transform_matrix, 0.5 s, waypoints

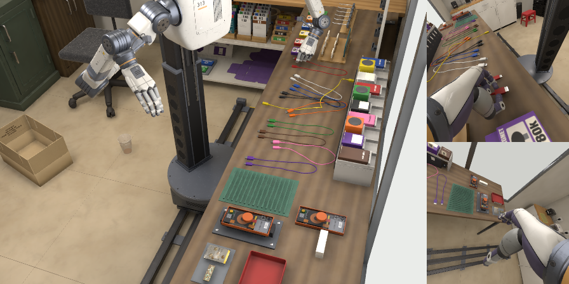R 360 -479 372, 0 0 -100, 100 0 0, 96, tips 15 -12 123, 21 106 124, 4 106 125, -13 107 122, -28 104 102. L 182 517 10, -31 -14 -94, -43 90 1, 5, tips 18 -33 106, 18 -60 108, 7 -45 63, -10 -42 56, -22 -42 51. Base. Camera 1426 -1067 1237, -59 46 -66, 66 75 -6
right matrix: 0.000 1.000 0.000 0.360 1.000 0.000 0.000 -0.479 0.000 0.000 -1.000 0.372; gripper: 0.096; thumb: 0.015 -0.012 0.123; index: 0.021 0.106 0.124; middle: 0.004 0.106 0.125; ring: -0.013 0.107 0.122; little: -0.028 0.104 0.102
left matrix: -0.846 -0.435 -0.309 0.182 -0.411 0.900 -0.143 0.517 0.340 0.006 -0.940 0.010; gripper: 0.005; thumb: 0.018 -0.033 0.106; index: 0.018 -0.060 0.108; middle: 0.007 -0.045 0.063; ring: -0.010 -0.042 0.056; little: -0.022 -0.042 0.051
base: 0.000 0.000 0.000

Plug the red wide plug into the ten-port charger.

right matrix: -0.001 1.000 0.001 0.360 1.000 0.001 0.000 -0.480 0.000 0.001 -1.000 0.371
left matrix: -0.554 -0.808 -0.201 0.211 -0.760 0.590 -0.273 0.505 0.339 0.002 -0.941 0.053; gripper: 0.001; thumb: 0.018 -0.035 0.105; index: 0.019 -0.056 0.106; middle: 0.007 -0.044 0.065; ring: -0.010 -0.041 0.057; little: -0.021 -0.041 0.052
